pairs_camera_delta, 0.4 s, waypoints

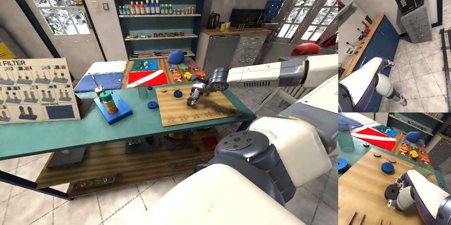R 127 -69 647, -29 71 65, -9 -69 72, 25, tips 15 18 124, 15 72 125, 6 43 67, -10 40 59, -21 40 54. L -569 552 -223, 0 72 69, 64 -53 55, 96, tips 15 12 123, 21 -106 124, 4 -106 125, -13 -107 122, -28 -104 102. Base. Head -43 44. Camera 446, 0 -72 -70

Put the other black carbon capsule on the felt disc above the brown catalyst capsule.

R: position x=-70 y=-36 z=-35 grip=-14 thumb thumb_x=+1 thumb_y=+15 thumb_z=-3 index index_x=+2 index_y=-13 index_z=-3 middle middle_x=+0 middle_y=+1 middle_z=-4 ring ring_x=-1 ring_y=+2 ring_z=-3 little little_x=+0 little_y=+1 little_z=-1 | L: position x=+0 y=+0 z=+0 | base forward=+0 left=+0 turn_left=+0.0 | head pan=+0.5 tilt=-0.2
